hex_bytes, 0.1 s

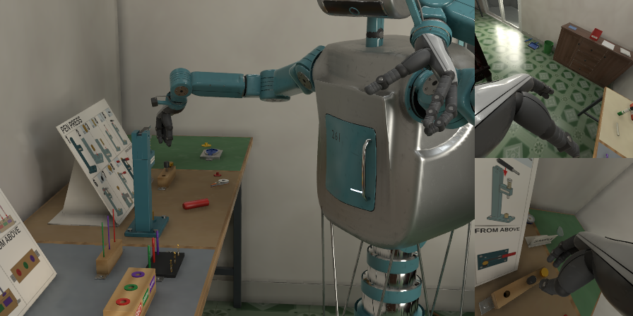R -224 493 2093, 0 100 0, -42 0 91, 35, tips 15 22 124, 24 71 126, 6 72 125. L 250 187 1031, -71 62 -32, -61 -33 72, 96, tips 15 12 123, 21 -106 124, 4 -106 125. Base. Camera 628, 0 25 97, 100 0 0

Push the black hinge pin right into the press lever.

8037FF8A2800800800A44800800800800800800800800800800800800800800800000800800800800800800800800800800800800
